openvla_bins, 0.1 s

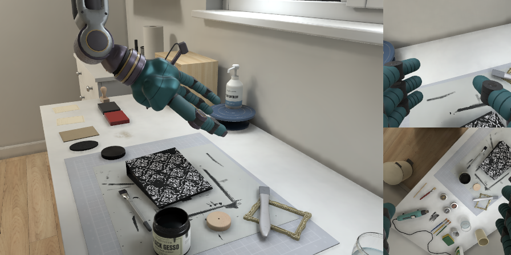R -105 -192 349, 0 92 39, 32 -37 87, 202, tips 0 -119 232, 37 116 235, 0 116 235, -37 116 235. L 51 -27 870, 78 46 42, 20 45 -87, 101, tips 0 66 232, 37 -63 234, 0 -63 234, -37 -64 234. Camera 465, 0 -92 -39

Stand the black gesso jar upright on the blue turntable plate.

128 127 126 128 128 128 255 128 128 128 128 128 128 128 128 128 128 128 128 120 133 111 126 125 130 128 128 128 128 128 128 128 128 128 128 128 128 128
